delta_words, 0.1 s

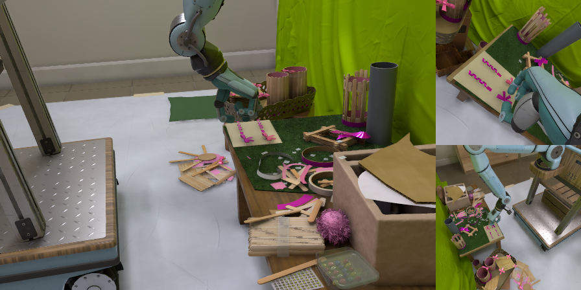R 25 418 1101, -5 100 -1, 97 5 22, 7, tips 18 31 106, 18 63 107, 7 43 74, -10 40 66, -21 39 60. Camera 458, -2 39 92, 100 5 0

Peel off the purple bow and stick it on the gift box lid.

R right 6 down 23 away 7 cw 1 open 1t500500500i500500500m499500500r500500500l500500500
